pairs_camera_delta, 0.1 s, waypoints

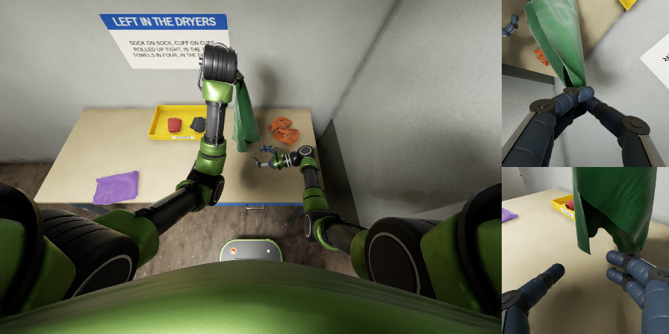R 42 -64 930, -76 -29 58, 57 -73 37, 49, tips 0 -34 145, 12 33 147, -12 33 147. L -52 -326 648, 27 -11 96, -54 -84 5, 0, tips 0 4 145, 12 1 146, -12 -4 148. Base. Head 0 63. Camera 1784, 0 -45 -89

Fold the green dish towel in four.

R: position x=-6 y=-6 z=+10 rotation rx=-0.1 ry=-2.1 rz=-4.2 grip=-1 thumb thumb_x=+0 thumb_y=+0 thumb_z=+0 index index_x=+0 index_y=+0 index_z=+0 middle middle_x=+0 middle_y=+0 middle_z=+0 | L: position x=+0 y=+0 z=+0 thumb thumb_x=+0 thumb_y=-23 thumb_z=-13 index index_x=+0 index_y=+16 index_z=-9 middle middle_x=+0 middle_y=+22 middle_z=-12 | base forward=+1 left=+0 turn_left=+0.0 | head pan=+0.1 tilt=+0.0
